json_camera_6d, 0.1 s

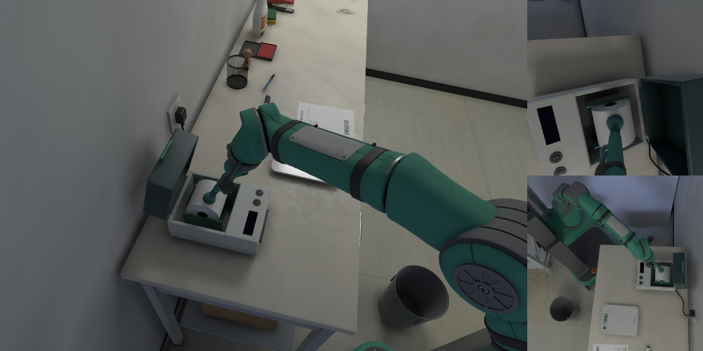R -134 56 831, -44 44 79, -87 -44 -24, 0. Camera 813, 9 -61 -79
{"arm": {"position": [-0.134, 0.056, 0.831], "rotation": [-0.237, 0.786, -0.571, -0.868, -0.436, -0.239], "gripper": 0.000}}

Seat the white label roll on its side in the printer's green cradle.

{"arm": {"position": [-0.135, 0.063, 0.840], "rotation": [-0.239, 0.787, -0.568, -0.865, -0.438, -0.243], "gripper": 0.000}}
